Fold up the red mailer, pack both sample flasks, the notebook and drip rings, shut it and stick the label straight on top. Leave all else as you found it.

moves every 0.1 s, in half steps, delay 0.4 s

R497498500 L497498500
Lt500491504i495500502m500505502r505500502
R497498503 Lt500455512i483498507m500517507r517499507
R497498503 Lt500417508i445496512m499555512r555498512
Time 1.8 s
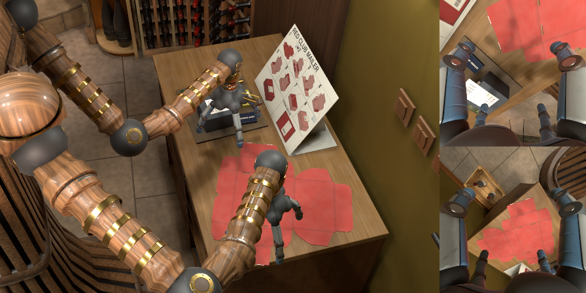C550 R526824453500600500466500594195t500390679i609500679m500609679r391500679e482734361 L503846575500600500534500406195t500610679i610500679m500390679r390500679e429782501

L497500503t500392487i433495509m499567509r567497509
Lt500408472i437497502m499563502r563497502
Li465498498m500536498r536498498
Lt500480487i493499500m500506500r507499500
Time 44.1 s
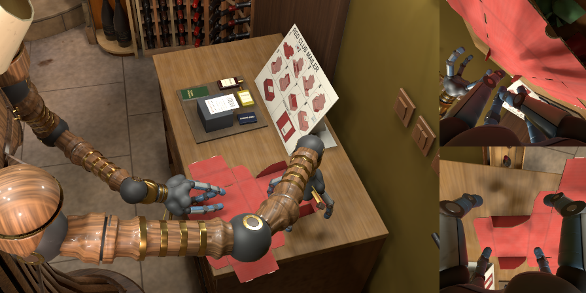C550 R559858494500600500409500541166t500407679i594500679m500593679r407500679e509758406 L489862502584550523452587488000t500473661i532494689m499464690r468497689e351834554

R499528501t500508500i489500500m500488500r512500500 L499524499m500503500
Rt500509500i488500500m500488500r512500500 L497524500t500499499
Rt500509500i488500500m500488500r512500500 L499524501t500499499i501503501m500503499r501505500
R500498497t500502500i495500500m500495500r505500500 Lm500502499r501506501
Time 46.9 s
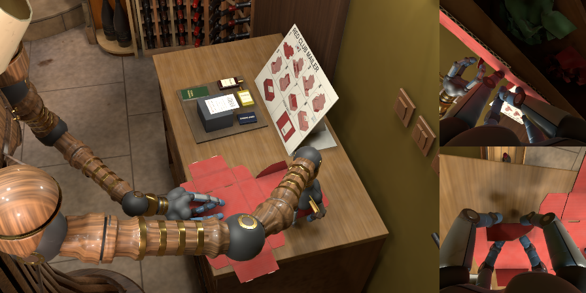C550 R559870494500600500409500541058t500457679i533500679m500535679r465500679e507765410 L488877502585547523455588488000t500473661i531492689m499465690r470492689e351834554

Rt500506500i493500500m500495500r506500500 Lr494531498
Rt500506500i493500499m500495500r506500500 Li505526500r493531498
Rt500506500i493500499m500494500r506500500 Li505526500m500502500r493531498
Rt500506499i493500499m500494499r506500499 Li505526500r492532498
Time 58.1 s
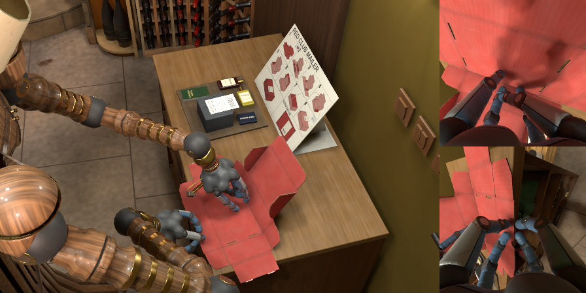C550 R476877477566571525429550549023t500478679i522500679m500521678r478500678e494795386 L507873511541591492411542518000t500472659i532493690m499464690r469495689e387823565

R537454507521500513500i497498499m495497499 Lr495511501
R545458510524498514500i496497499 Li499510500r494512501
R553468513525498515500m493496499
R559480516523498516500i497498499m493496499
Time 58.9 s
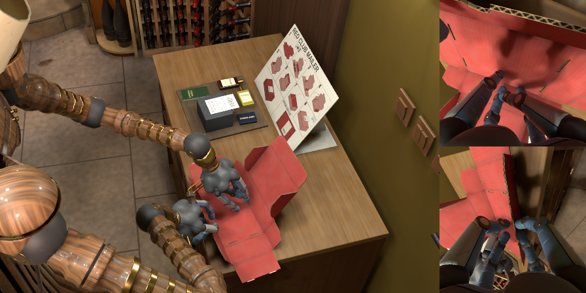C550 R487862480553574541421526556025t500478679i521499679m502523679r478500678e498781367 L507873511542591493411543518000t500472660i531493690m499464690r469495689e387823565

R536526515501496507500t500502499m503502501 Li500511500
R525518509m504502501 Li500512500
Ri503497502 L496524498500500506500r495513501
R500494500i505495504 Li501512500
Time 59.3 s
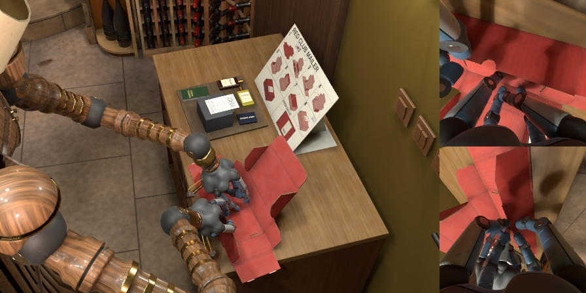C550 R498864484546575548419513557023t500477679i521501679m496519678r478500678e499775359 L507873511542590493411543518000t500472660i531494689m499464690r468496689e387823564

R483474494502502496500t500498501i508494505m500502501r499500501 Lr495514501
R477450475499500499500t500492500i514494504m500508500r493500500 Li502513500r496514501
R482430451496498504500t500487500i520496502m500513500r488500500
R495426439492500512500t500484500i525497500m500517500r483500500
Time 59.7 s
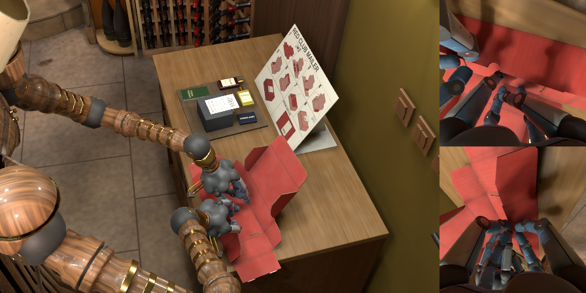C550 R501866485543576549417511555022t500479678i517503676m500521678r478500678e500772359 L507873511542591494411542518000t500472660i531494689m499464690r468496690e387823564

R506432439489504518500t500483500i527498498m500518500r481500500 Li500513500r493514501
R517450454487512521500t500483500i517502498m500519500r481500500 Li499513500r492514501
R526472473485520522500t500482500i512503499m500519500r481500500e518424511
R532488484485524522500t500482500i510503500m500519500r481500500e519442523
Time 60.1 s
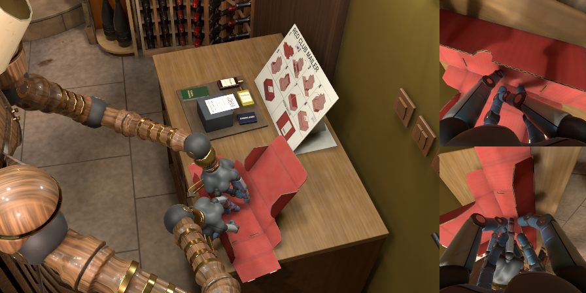C550 R497854477541578547417510555041t500469678i534498680m500530678r471500678e500765354 L507873511542591493411542518000t500472660i532494689m499464690r469496690e387823564

R532494487485526522500t500482500i514502500m500519500r481500500 Li501513500r494514501
R532496487485526522500t500483500i517501500m500519500r481500500
R532496487485526522500t500483500i518500500m500519500r482500500 Li502513501
R530496488485526522500t500483500i518500500m500519500r482500500 Li501513500r494514500
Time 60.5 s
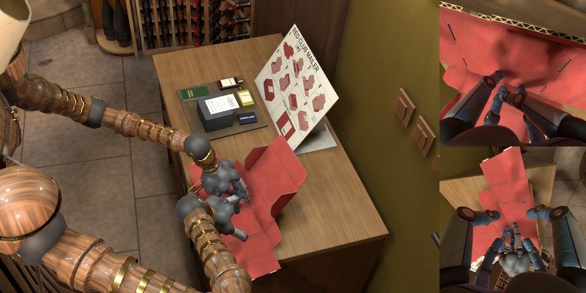C550 R502845468533587536423503564085t500447679i555499678m500552679r448500679e503746349 L507873511542591494411542518000t500472660i531494689m499464690r468496690e387823564

R530496488485526522500t500482500i518500500m500518500r482500500 Li502513501r495514500
R531496490487526521500t500484500i518500500m500518500r481500500 Lr493514500
R533498488487526521500t500485500i518500500m500518500r481500500
R533498486485526522500t500483500i518500500m500518500r482500500 Li504513501r495514501
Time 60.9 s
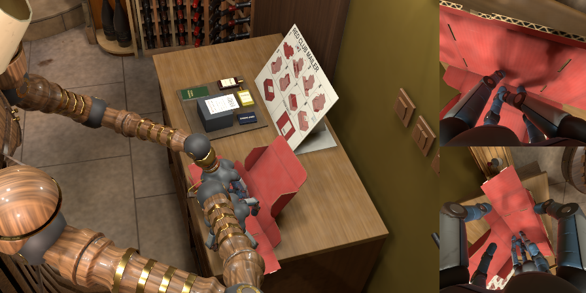C550 R508845464523595520437498578130t500425679i575500679m500575679r426500679e506738354 L507873511542591494411542518000t500472660i530494689m499464690r468496690e387823564

R532498487485526522500t500485500i515500500m500515500r485500500 Lr493514501
R523496492490518515500t500490500e506496519
R509498497 Li507513501r496514501
Lr497514501
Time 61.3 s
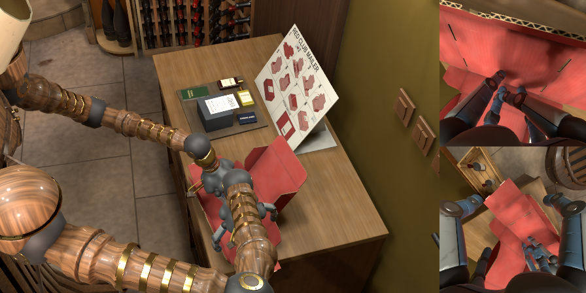C550 R515844460509599507455498589174t500404679i597500679m500598679r402500679e507735359 L507873511542591493411542518000t500472660i530494690m499464690r467496689e387823564

R497500500500500500500 Li509514501
Li506514500r495514501
Li505514500
L494526500r494514501
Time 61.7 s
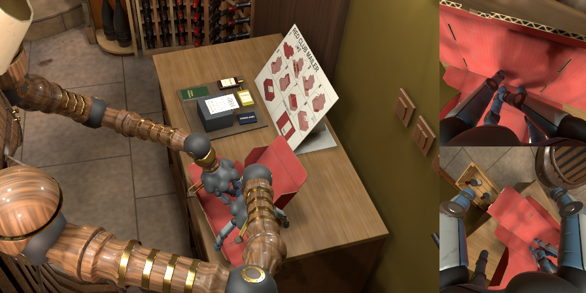C550 R519844459500600500465500594195t500391679i610500679m500610679r390500679e508735362 L507873511542591493411542518000t500472660i530494690m499464690r468496689e387823565

hold
R500500503 Li505514501
hold
R499500501 Lr493514501
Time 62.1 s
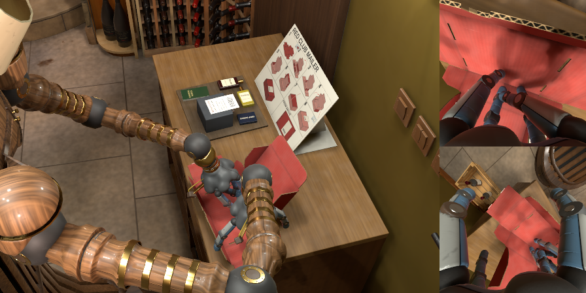C550 R519844458500600501465499594195t500391679i610500679m500610679r390500679e508735362 L507873511542591493411542518000t500472660i532495689m499464690r469496689e387823565

hold
Li505514502
R499508501
R504538502 Li503514501
R511568503500498500500
R513580505500496500500e502552523 Li505514501
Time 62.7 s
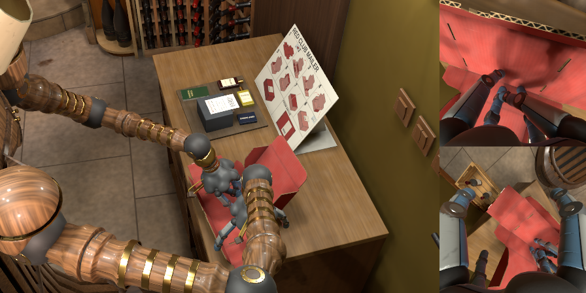C550 R519844458500600501465500594195t500391679i610500679m500610679r390500679e508735362 L507873511542590493411543518000t500472660i532495689m499464690r469496689e387823564

R508578503e501546521
R504568504e499544520 Lr493514501
R497556508e499538520 Li507514501
R492542515
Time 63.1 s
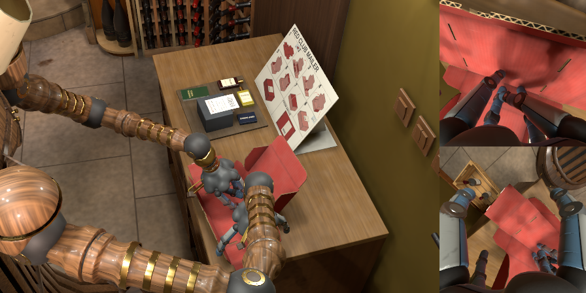C550 R521855459499600500464499593195t500391679i610500679m500610679r390500679e509741364 L507873511542590493411543518000t500472660i531495689m499464690r468496690e387823565

R492530518t500503500i497500500m500497500r504500500
R494514514t500502501i497500501m500497501r503500501 Li506514501
R496502507t500505502i491500503m500492503r509500503
R497496503t500509503i486500505m500486504r515501505 Lr492514501
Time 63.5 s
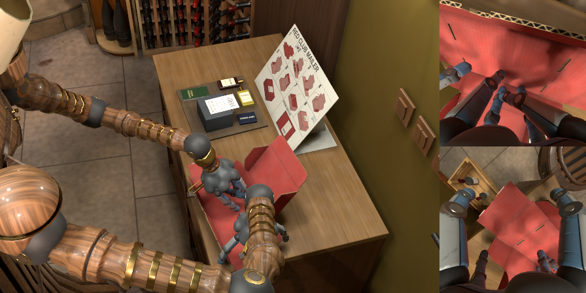C550 R521869460499600500463499593195t500391679i609500679m500610679r390500679e509750368 L507873511542590493411543518000t500472660i531495690m499464690r468497689e387823564

R498496504t500507502i488501504m500489503r513502504 Li506514501
R497498506t500508502i486501504m500487503r516502504
R496500504t500502500i494501501m500497501r508502502 Li507514501
R496498504t500504500i492501501m500494501r511502502
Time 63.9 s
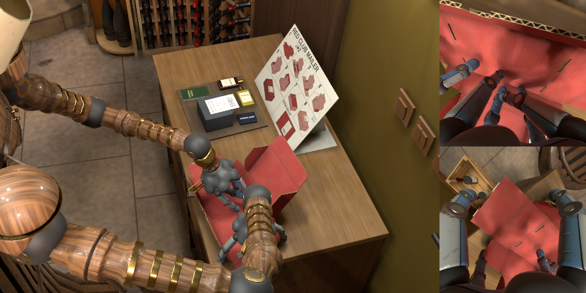C550 R521872462500600501464500593190t500395680i605499680m500604681r393498680e509753371 L507873511542590493411543518000t500472660i531495689m499464690r468497689e387823564

R496498504t500499500i500501500m500501500r503502501 Lr493514501
R496496504t500502501i496501501m500496501r507502502
R496496504t500502501i495501501m500496501r507502502 Li507514501r494514501
Rt500509499i488500499m500489499r513502500
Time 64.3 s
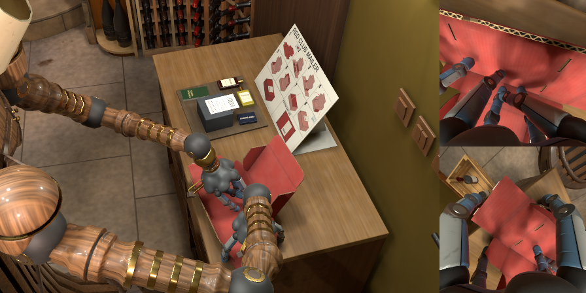C550 R521871463500600501464499593170t500403682i593499684m500592684r404498683e509753371 L507873511542590493411543518000t500472660i531495689m499464690r468497689e387823564

hold
Rt500507499i492500499m500493498r510502499 Li505514501
Rt500507499i492501499m500493498r509502498
Rt500508499i491501498m500492498r510501498 Li504514501
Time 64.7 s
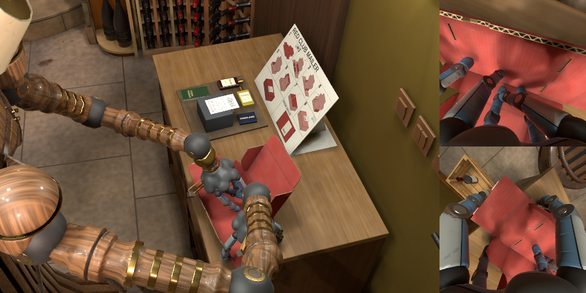C550 R520871463500600501464499593163t500405683i589500684m500588685r409498684e509753371 L507873511542590493411543518000t500472660i532495689m499464690r468497689e387823564

R498498504500498500500t500505498i495501498m500497498r504501498
R497498506t500503499i495500499m500498499r504501499
R497498506t500499499i500500499m500503499r499501499 Li505514501
R497498506501500501500t500501500i497501500m500499500r502501500 Li506514501
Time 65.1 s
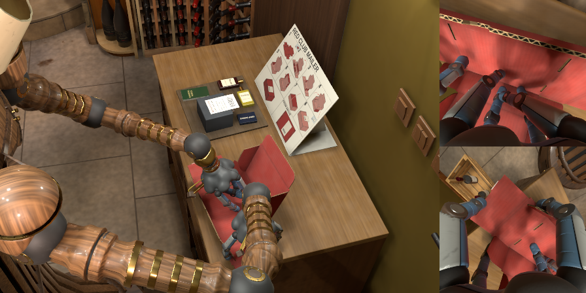C550 R520871463500600501464499593141t500416682i579499683m500577683r422499682e509753371 L507873511542590493411543518000t500472660i532495689m499464690r468497689e387823564

R497496506t500499500i500501500m500502500r499501500
R497496506503500500500t500501500i497501500m500498500r503501500
R496498507t500499500i500501500m500502500r500501500 Li505514501
R496498507t500501500i497501500m500498500r503501500
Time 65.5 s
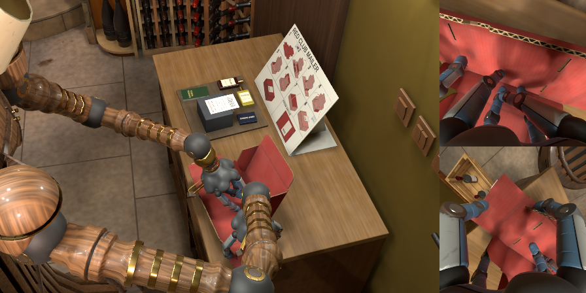C550 R520871464500600501463499593135t500420680i576499681m500575681r425499681e509753371 L507873511542590493411543518000t500472660i532495689m499464690r468497689e387823564

R497498508501500501500t500499500i500502500m500502500r499502500
R497498506t500501500i497502500m500498500r503502500
R498498504i496502500m500498500
Rt500515498i482502497m500484497r517501497
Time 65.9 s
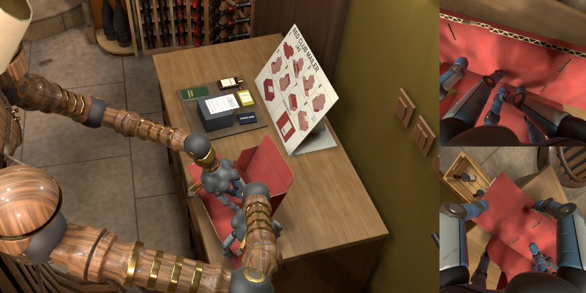C550 R519870465500600503463497593135t500420680i576498681m500575681r424498681e509753371 L507873511542590493411543518000t500472660i532495689m499464690r468497689e387823564

R497498503t500515498r517501497
Rt500515498i482501497m500485497r518501497
Rt500516498i481500496m500484496r520500496 Li505514502
Rt500516498i482500496m500485497r518500496
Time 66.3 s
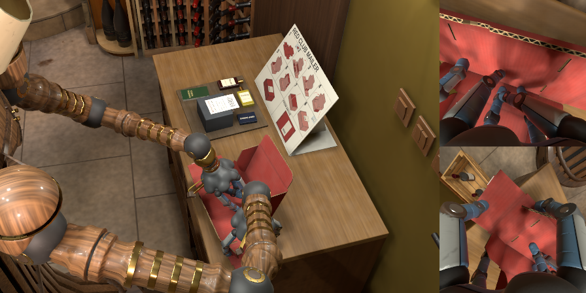C550 R519870466499600503463497593132t500421680i575499681m500573681r425499681e509753371 L507873511542590493411543518000t500472660i532495689m499464690r468497689e387823564

Rt500514498i483500497m500486497r517500497
Rt500507499i491501499m500493500r508501499 Li507514501r495514501
R498498504503500500500t500495502i507501503m500506503r493501503 Li506514501
R497498506t500495503i506501503m500507504r494501503
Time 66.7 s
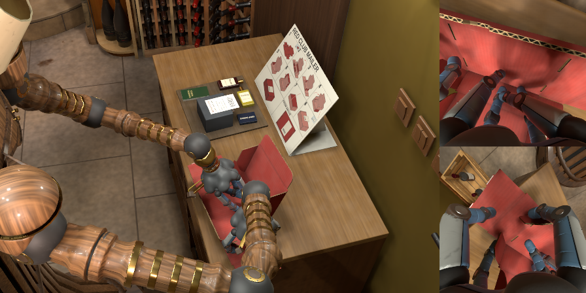C550 R519870466499600503463497593089t500443677i554499677m500552676r446500677e509753371 L507873511542590493411543518000t500472660i531495689m499464690r468497689e387823564

R497500506t500499501i500501501m500501501r500501501 Li507514501r495514501
R497500506501500501500t500507499i490501498m500492498r510501498 Li508514501
R497498506t500511497i484501496m500485496r516501496
R497498506503500500500t500507498i488501497m500490497r512501497
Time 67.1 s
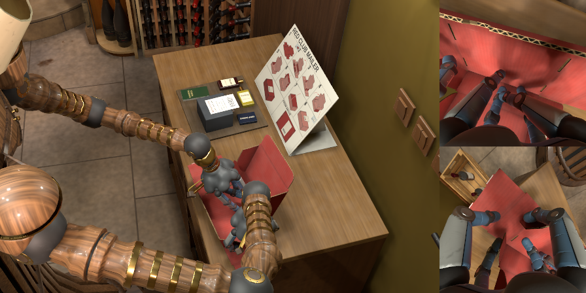C550 R519870466499600504463496593078t500449677i548499677m500547677r451499677e509754371 L507873511542590493411543517000t500472660i531495690m499464690r469497689e387823564

R497498506t500505499i490501497m500492498r510501497
R496498504t500505499i492501498m500494499r508501498
R497498506501500501500t500507499i491501498m500492499r509500498 Lr494514501
Rt500507499i491501498m500492498r509500498
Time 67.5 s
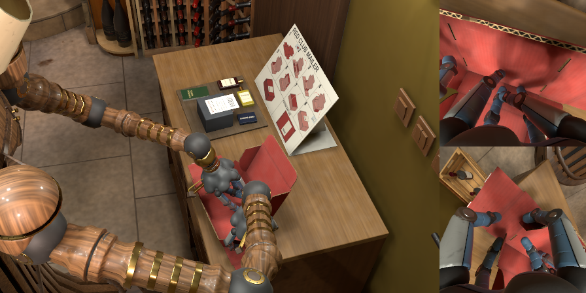C550 R519870467498600505463494593063t500456676i540499676m500539676r459499676e508754371 L507873511542590493411543517000t500472660i532495689m499464690r469496690e387823564

R499500501t500506499i492500498m500493498r508500498 Lr493514501
Rt500505499i493500498m500494498r508501498 Lr492514501
Rt500505500i494500499m500495500r507501499
Rt500504500i495501499m500496500r506501499
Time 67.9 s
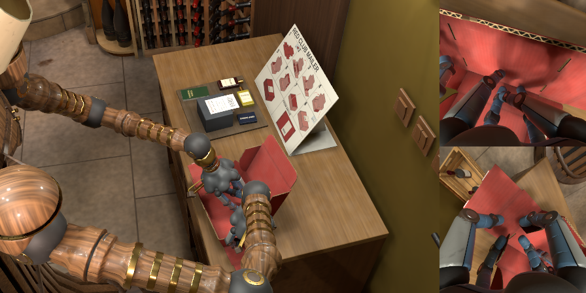C550 R518869468498600507463493593048t500463675i532500674m500531674r467499674e508754370 L507873511542590493411543517000t500472660i532495689m499464690r469496690e387823564

R498498504503500500500t500501501i499501501m500500502r501501501
R494498511511500503500t500503500i496501500m500497500r504501500e496506487
R492498518518500508500t500504500i495501499m500495499r505501499
R491500522521500508500t500505499i495501498r505501498 Lr492514502
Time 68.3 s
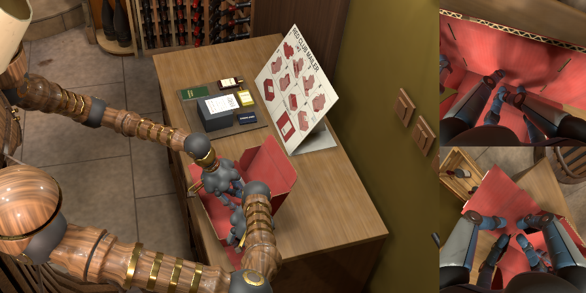C550 R518869468498600507463493593035t500469674i524499673m500524673r475499673e508755370 L507873511542590493411543517000t500472660i532495689m499464690r469497690e387823564

R489500524522500509500t500493504i516501507m500514506r485501507
R489502527524500511500i520501508r480501508 Lr491514502
R489502527522500509500i522501508r479501508 Lr496514500
R492502515i514501504r486501504
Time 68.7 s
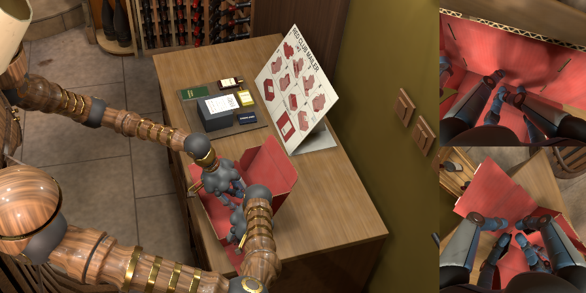C550 R517869471494598516464483592027t500473675i521499673m500520673r479499673e507756367 L507873511542590493411543517000t500472660i532495689m499464690r469496690e387823565

R499502499t500496500i512501502m500504500r489501502 Lr491514501
R509504472i508501501r492501501 Lr491514502
R520506448499500499500t500497500i505501500m500503500r494501500e490492466 Li508514502r490514502
R523504437t500493500i507501498m500508500r492501498e489488461
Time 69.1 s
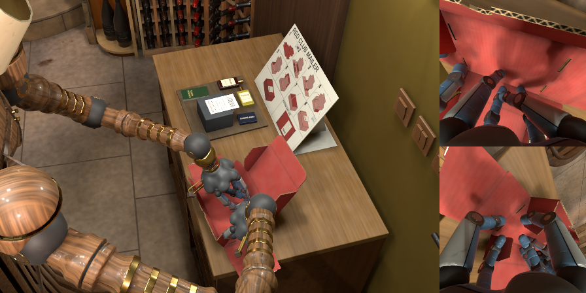C550 R515869477487594531465466587048t500466679i539500680m500534679r462499680e503764361 L507873511542590493411543518000t500472660i532495689m499464690r469497690e387823564

R525502436499500499500t500493500i501500498m500508500r499500498e487490460
R526498434496500498500i498500498r503500498e486488458 Li507513501r488514502
R523496440493500498500i495499499e491484470 Li505513501
R511502468485500495500e510476507 Lr489514501
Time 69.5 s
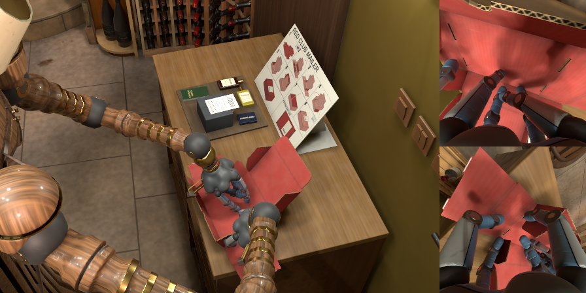C550 R518870469488594531465467588056t500462679i547500681m500537679r453500681e502764356 L507873511542590493411543518000t500472660i531495690m499464690r469497690e387823565

R496506496476500492500e527472543 L494522503i508513502r488514501
R493506510471500489500i499500500 L496504504i506513501r489514501
R493508510472500488500 L497486503498498504500i504513501
R496508507475500488500 L497470500r488509501
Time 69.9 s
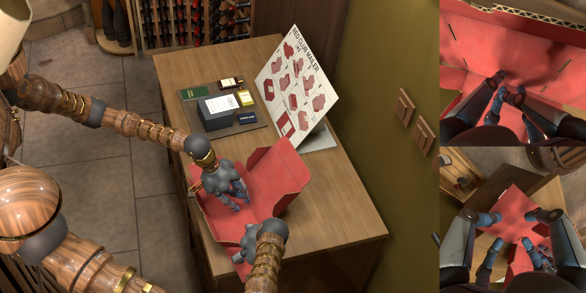C550 R523870455490596528465470589069t500455679i546500679m500545679r454500679e499761347 L507873511542591493411543518000t500472660i529495689m499464690r468496690e387823564

R493510504478500491500 L499452499501498501500i506497501r488503501
R493514501 L497424500i502490500r496490501
R497518500496500498500e505508523 L494412505501504501500i500489499r499488500e533466527
R499512499 L488428517504516507500i498492499r500489500
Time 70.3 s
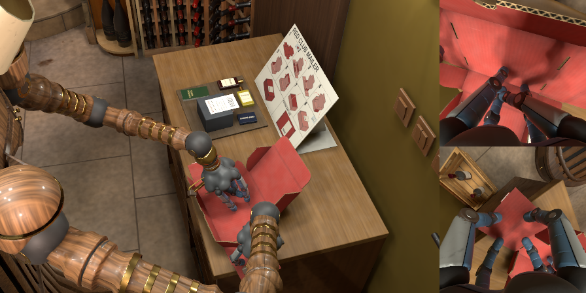C550 R523873456497600508463491593070t500455679i545500679m500545679r454501679e505755357 L507871511540591493410541517000t500472660i532507690m499464690r465509690e388823565

Rr501499500 L482452528507528510500
R497512500 L480474535508532512500i499499500r497498500
L480486538508532512500i499500500r497499500
Rt500500501m500500501 L479492536508532512500r497500500
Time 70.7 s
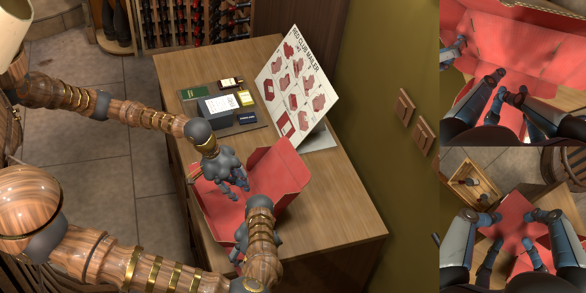C550 R522875456500600500463500593069t500456678i545500678m500545679r454501679e507754365 L507854512539592493410540520000t500472660i533497690m499464690r466500690e392818568

Rt500502499i497500499m500497499r504499499 L478492535509532513500r494500501
Rt500505499i492500498m500492498r508499498 L478492535509532513500r494500501
Rt500507498i489500497m500489497r510500497 L479492533508532512500e510458531
Rm500491498r508500498 L479490533508530512500e510456531
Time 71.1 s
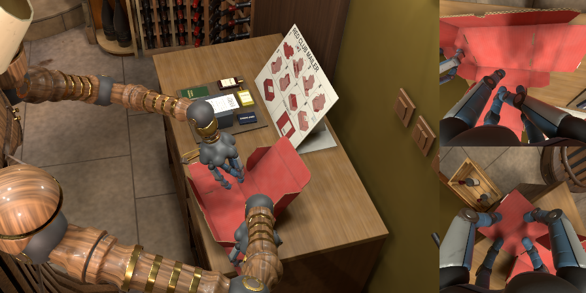C550 R522875456500600500463500593069t500455678i545500678m500545678r455501678e507754366 L502849519530595491415531543000t500472660i532495690m499464690r472496689e395809577

Rt500504499i496500499m500496499r504500499 L478490535510530510500
Rt500501500i502500501m500502501r499500501 L479492533510532510500
Rt500499501i505500502m500504502r496500502 L479492533509532513500
Rt500498501i506500502m500505502r495500502 L478490532509532513500
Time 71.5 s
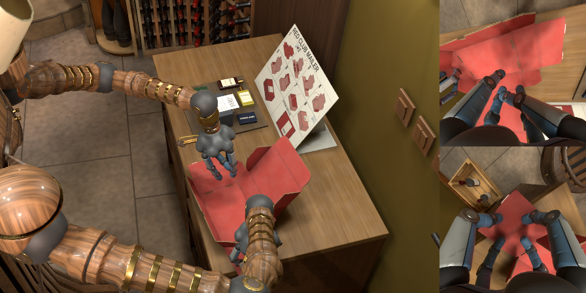C550 R522875456500600500463500593058t500459677i537500676m500537676r462500676e507754366 L497848527519598491426520564000t500472660i532495690m499464690r473497689e396801585

Rt500497501i506500502m500506502r494500502 L478490532508532512500
Ri506500502m500507502 L478492532508530512500
Ri506500502r495500502 L481492529508528512500
Rt500497501r495500502 L488494517505516506500
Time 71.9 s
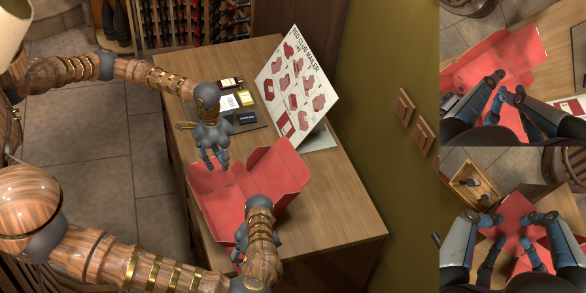C550 R523875456501600500463500593056t500460677i536500676m500536676r464500676e507754366 L492846534509599495443509582000t500472660i532495690m499464690r473497689e397793590

Rm500505502 L496498504
Ri505500502 L497500500501500501500
L500500500
hold
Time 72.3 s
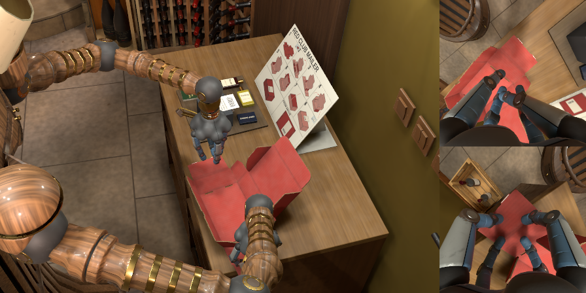C550 R522875456501600500463500593060t500459677i539500677m500539677r461500677e507754366 L488844541500600500462500593000t500472660i532495690m499464690r473497689e398785595

Lt500500501i501500500m500501500r493500501
Lt500521515i514501502m500488501r480501503
Lt500558529i541503501m500470501r456502502
Lt500595527i556504496m501445495r432503495
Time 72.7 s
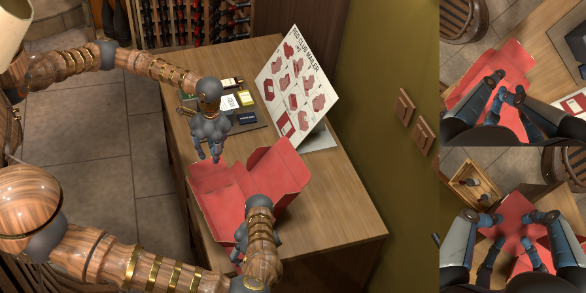C550 R522875456501600500463500593060t500459677i539500677m500539677r461500677e507754366 L487844542500600501463499593000t500472660i532495690m499464690r473497689e399785595

Lt500607507i560504489m501438488r437503491
Lt500582491i540503490r453502487
Li526501491m500475491r473501490
Lt500517493r487500494
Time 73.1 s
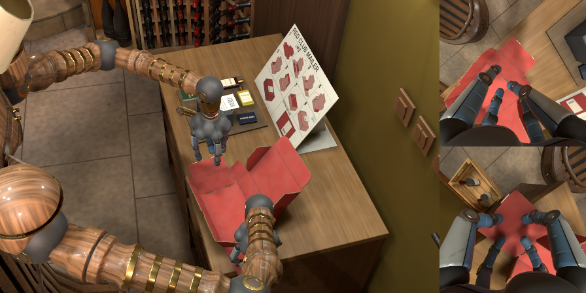C550 R522875456501600500463500593060t500459677i539500677m500539677r461500677e507754366 L487844542500600501463499593044t500509683i555497692m499446691r451498692e399785595

hold
L499508499
Rt500497502 L499538501
L500568503e493524490
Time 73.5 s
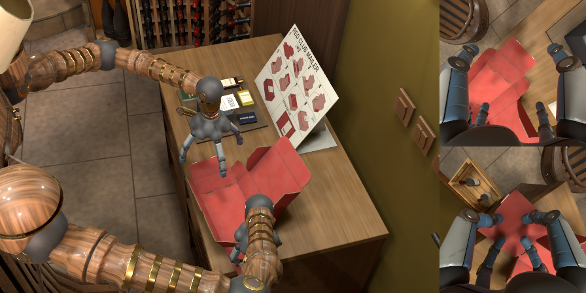C550 R522875456501600500463500593060t500459677i539500677m500539677r461500677e507754366 L487844542500600501463499593195t500607680i606500681m500393680r393500681e399785595

L501580504e493528487
Rr496500501 L503578503e493530484
L501568499e493526484
L502556493
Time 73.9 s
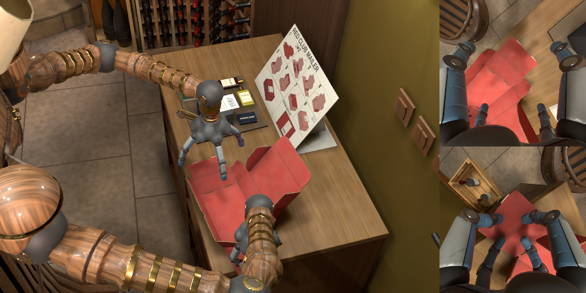C550 R522875456501600500463500593060t500459677i539500677m500539677r460500677e507754366 L488850542500600501463499593195t500610679i609500679m500391679r391500679e398786594

L503542486
L506530480t500495500i497500500m500503500r503500500
L503512486t500497501i497500501m500503501r503500501
L502500493t500494502i491500503m500508503r509500503
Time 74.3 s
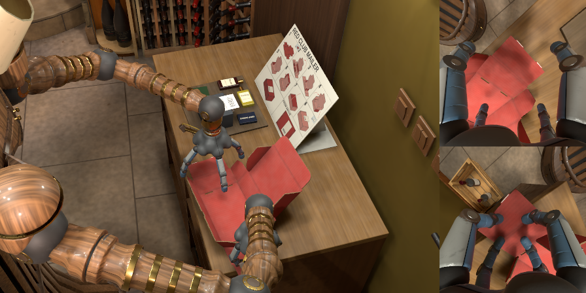C550 R522875456501600500463500593060t500459678i539500677m500540677r459500677e507754366 L488867542499600501463499593195t500610679i609500679m500391679r391500679e397792591

L500496497t500491503i485499505m500514504r515499505
L499496496t500493502i488499504m500511503r512499504
L499498496t500492502i485499504m500513503r515499504
L499498496t500499500i494499501m500503501r508499502
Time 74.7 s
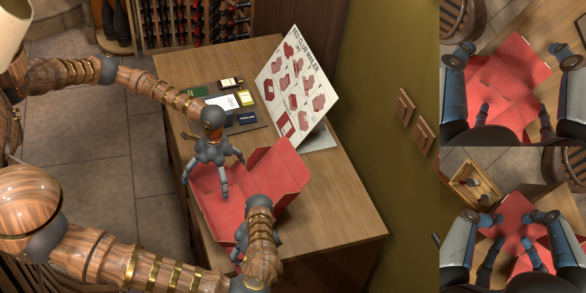C550 R522875456501600500463500593060t500459678i540500677m500540677r459500677e507754366 L489872539499600501463499593194t500607679i608501679m500393679r392501679e398795588

L499498496t500497501i492499502m500506502r511499503
L500498494t500501500i499499500m500499500r504498501
Lt500498501i495499501m500504501r509498502
L497498494t500497501i494499501m500504501r509498502
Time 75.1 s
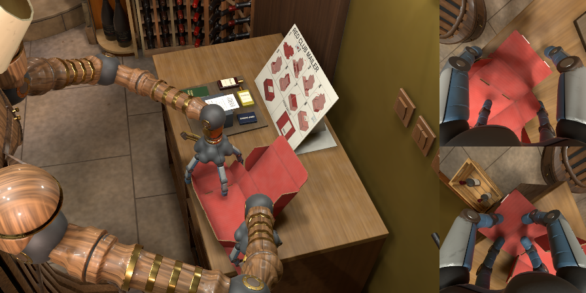C550 R522875456501600500463501593061t500459678i540500677m500540677r459500677e507754366 L490871539500600501462499593170t500597682i595501683m500408683r402502682e398795588

Lt500491499i489499500m500510499r514498500
L499500496t500492499m500509499r513498500
Lt500493499i492499499m500507498r512498499
Lt500493499i492499498m500507498r510498499
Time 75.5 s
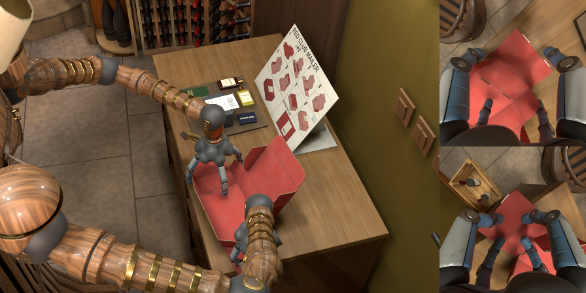C550 R522875456501600500463501593061t500459678i540500677m500540677r459500677e507754366 L490871539501600501462499593167t500596683i591501684m500410684r405502683e398795588

Lt500493499i492499498m500506498r508498499
L500498497t500496498i496499498m500503498r505498498
L499498496497500500500t500498499i497499499m500501499r504499499
L500498494t500500499i499499499m500499499r501499499
